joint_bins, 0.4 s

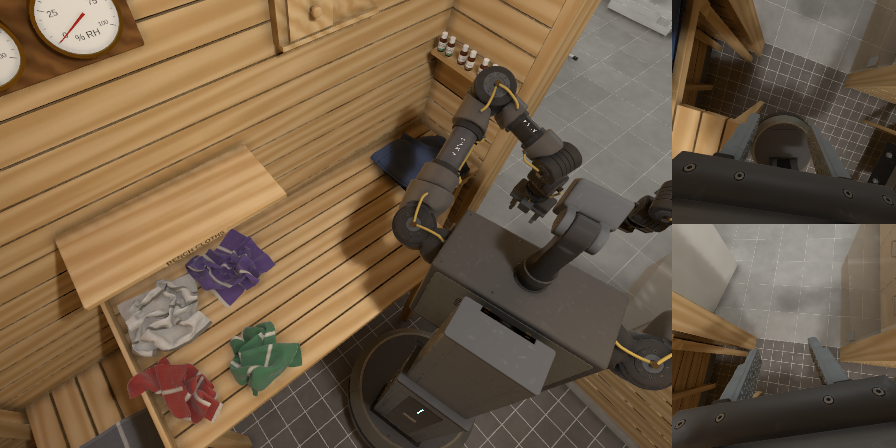R joints 119 29 -114 121 -67 -18 -3, 582 -194 243, 57 2 -82, 4 -100 0, 59. L joints 119 8 -103 122 -70 7 13, 443 48 225, 20 -4 -98, -19 -98 0, 60. Torso joints 720. Base. Camera -441 143 1189, 44 30 -85, 59 -81 2

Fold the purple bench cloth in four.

125 127 128 122 130 129 123 138 126 129 126 123 129 128 122 140 128 51 128 128
